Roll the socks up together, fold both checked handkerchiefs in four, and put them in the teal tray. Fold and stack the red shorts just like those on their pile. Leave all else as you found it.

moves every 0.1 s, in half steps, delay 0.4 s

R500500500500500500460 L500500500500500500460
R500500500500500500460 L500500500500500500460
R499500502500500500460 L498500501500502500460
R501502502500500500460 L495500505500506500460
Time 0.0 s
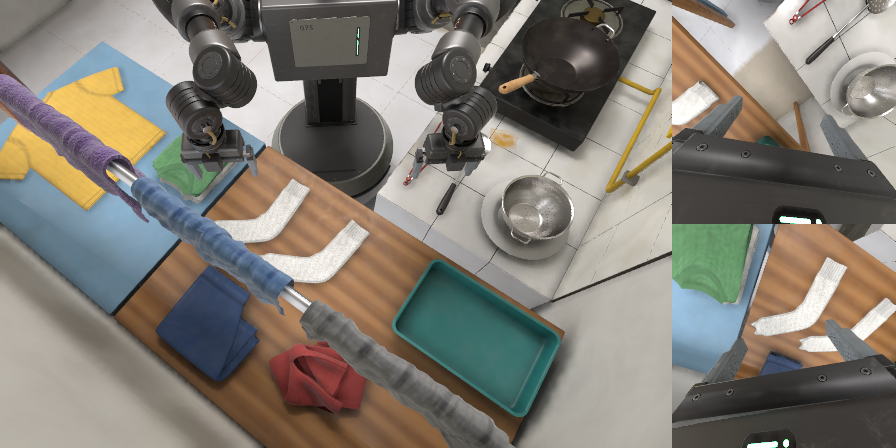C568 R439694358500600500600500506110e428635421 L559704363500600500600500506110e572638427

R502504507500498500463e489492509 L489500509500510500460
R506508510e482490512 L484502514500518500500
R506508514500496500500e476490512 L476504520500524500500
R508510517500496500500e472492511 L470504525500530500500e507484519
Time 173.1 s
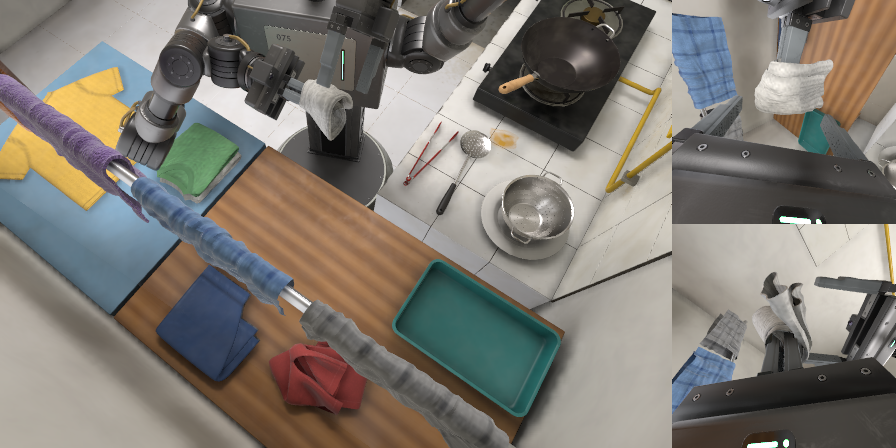C568 R494632355580483443547458578004e396684373 L502628358469570435552570550110e583595406

L488524476
L490518483
L494512490
L497506495
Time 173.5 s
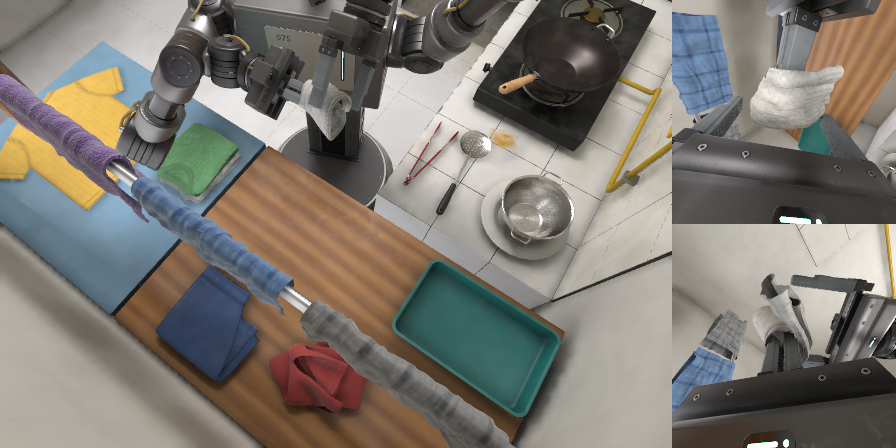C568 R494632355580483443547458578004e396684373 L498633353468570436551570551110e581596402

hold
hold
hold
hold
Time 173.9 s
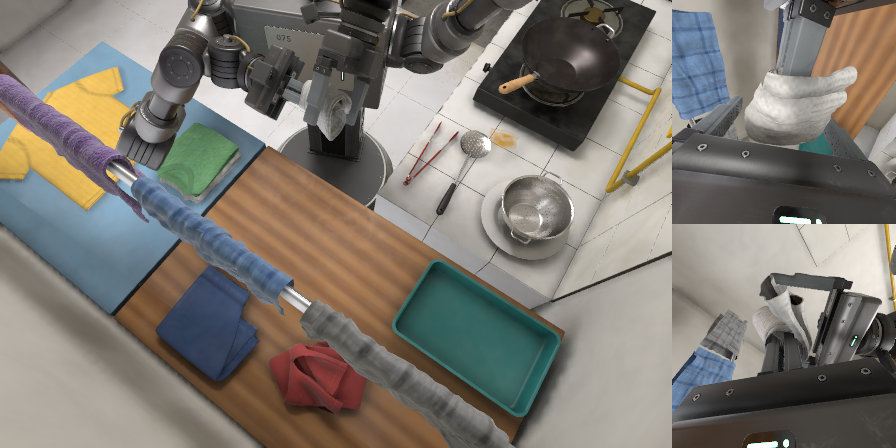C568 R494632355580483443547458578004e396684373 L497637349468570436551570550110e579597398

L500498500500500500460
L500498500500500500460
L500498500501500498460
L498500499501500498460
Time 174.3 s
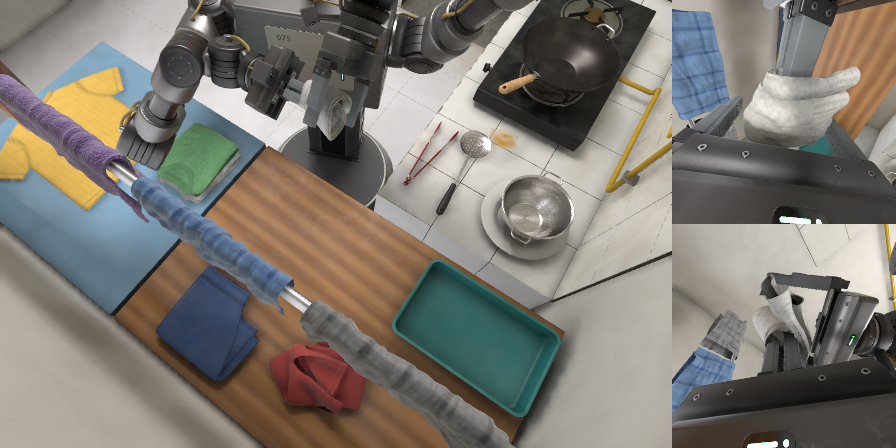C568 R494632355580483443547458578004e396684373 L497637349468570436551570550110e579597398

L498500499500500500460
L500500500500500500460
L502500501500500500490
L501500502500500500490
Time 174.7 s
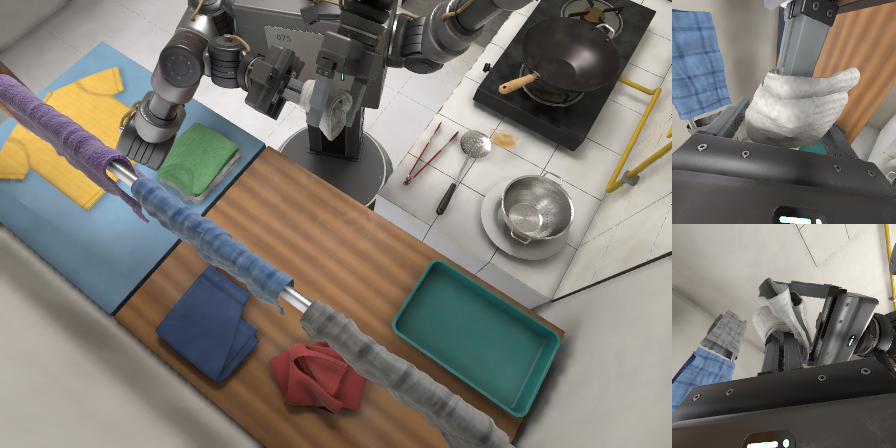C568 R494632355580483443547458578004e396684373 L497637349469570436551569551079e579597398

L499500502498500499497
hold
L499500502500500500500
L499500502500500500496
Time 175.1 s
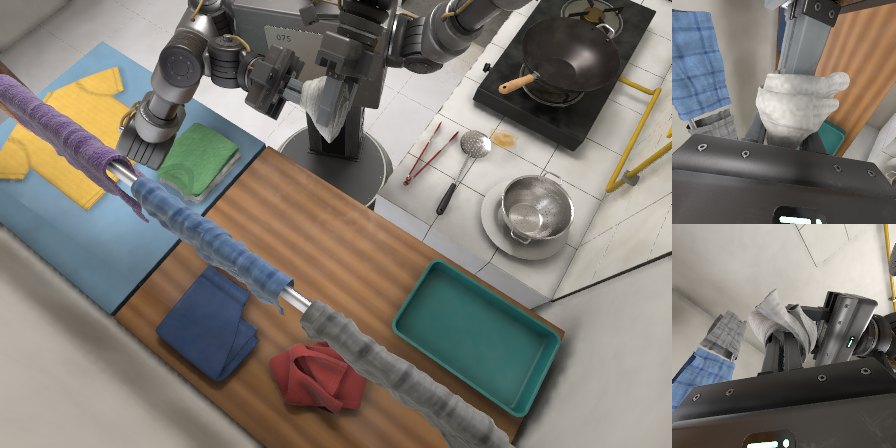C568 R495632355580483443547459578004e396684373 L496637349469570436551569551032e579597398

hold
L498500499
L498498499
L498498499
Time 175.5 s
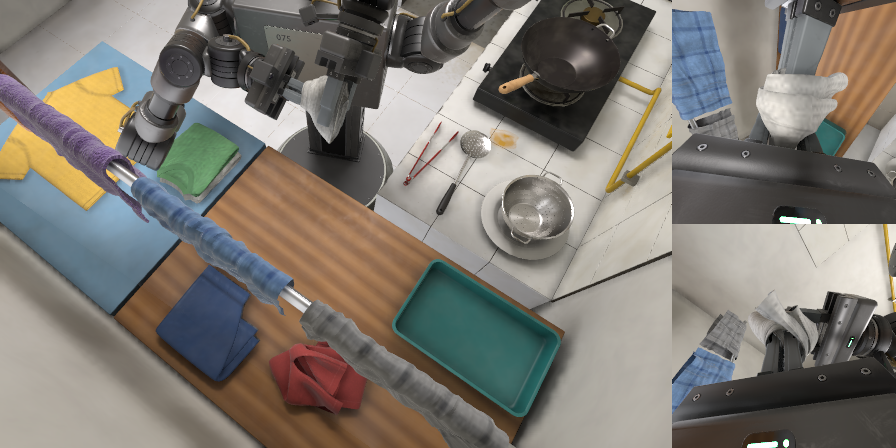C568 R494632356580483443547459578004e396684373 L496637349469570435551570550028e579597398

L498496499
L496496499500500500503
hold
hold
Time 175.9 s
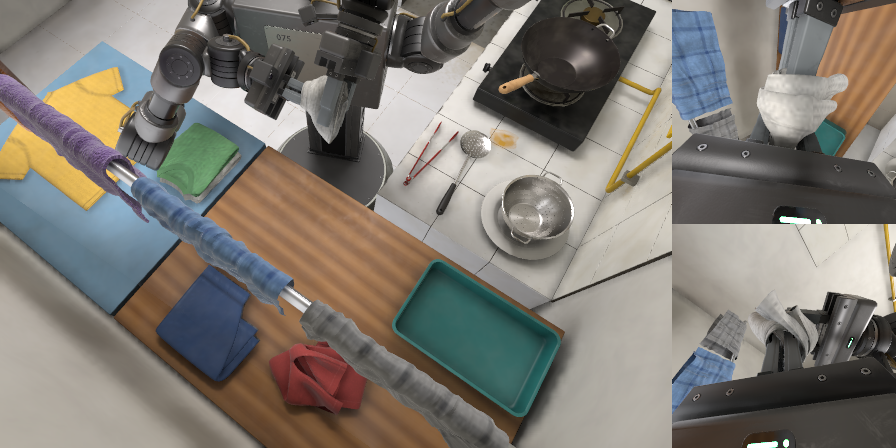C568 R494632355580483443547458578004e396684373 L496637349469570435551570550028e578597398

L498498501
L498498501500500500497
hold
L500498500500500500508
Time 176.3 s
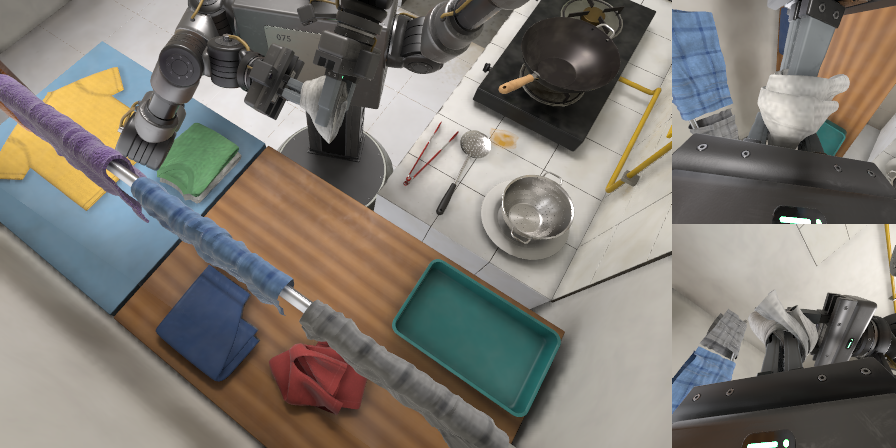C568 R494632355580482442547458578004e396684373 L496636348469570435551570550031e578596398

hold
hold
hold
hold
hold
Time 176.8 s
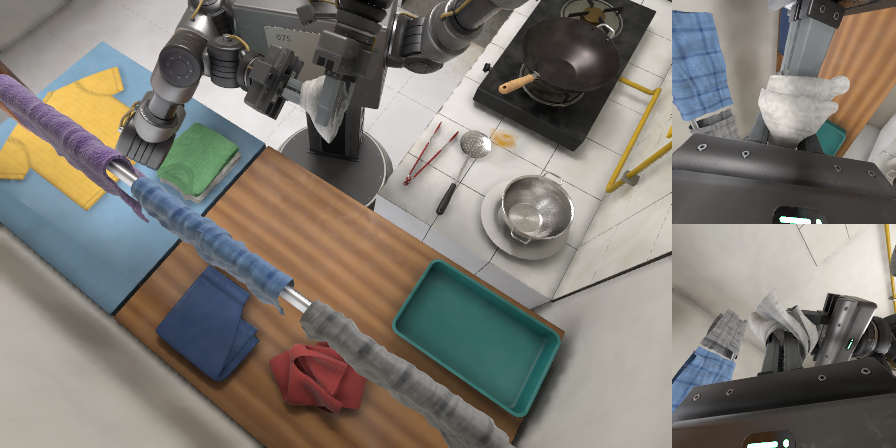C568 R494632355580482442547458578004e396684373 L496636348469570435551569550030e578596398

L498498501500500500496
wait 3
L498500499500500500496
hold
L498498501500500500496
L498498501
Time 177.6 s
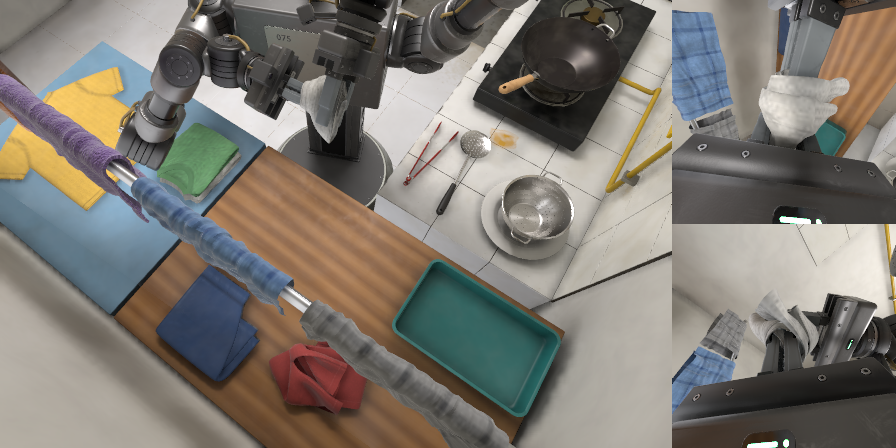C568 R494632355580482442547458578004e396684373 L496636348469570435552569550027e578596398

L498498501499500502496
hold
L498500501500500500496
hold
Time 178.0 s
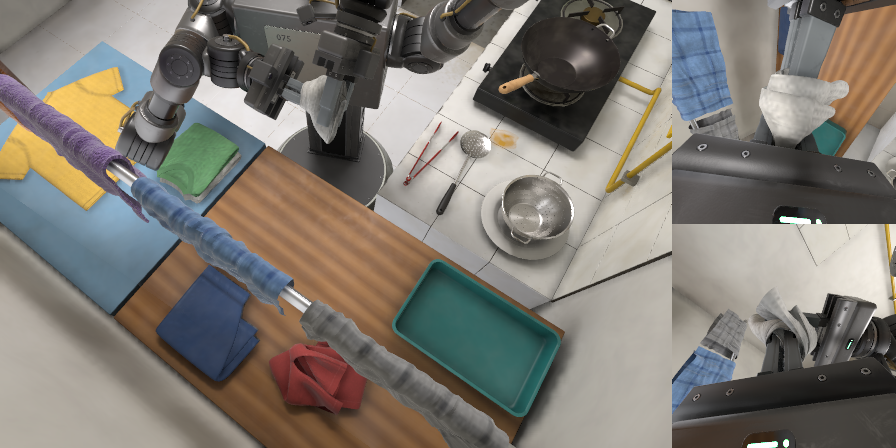C568 R494632355580482442547458578004e396684373 L496636348470570435552569551022e578596398

hold
hold
L498498501499500502496
hold
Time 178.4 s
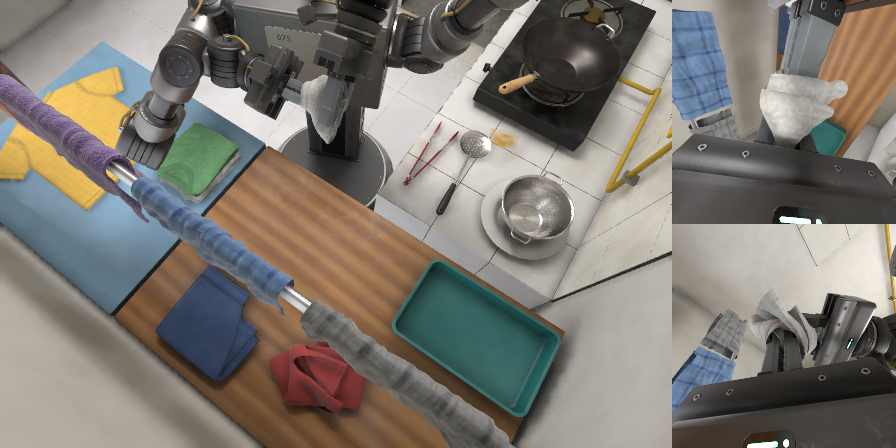C568 R494632355580482442547459578004e396684373 L496636348470570435552569551020e578596398

hold
hold
hold
hold
hold
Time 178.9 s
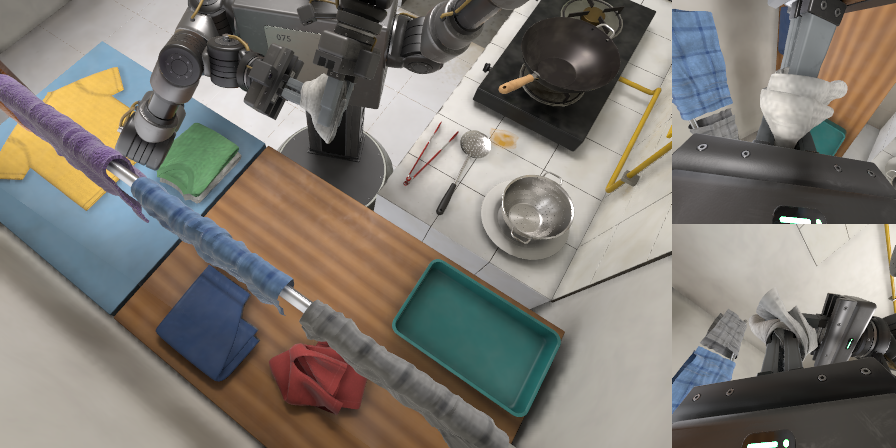C568 R494632355580482442547459578004e396684373 L496636348469570435551569551019e578596398

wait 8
L498498501500500500492
hold
L498498499
L500498500
L501498498
L501498498498500501493
L501498498
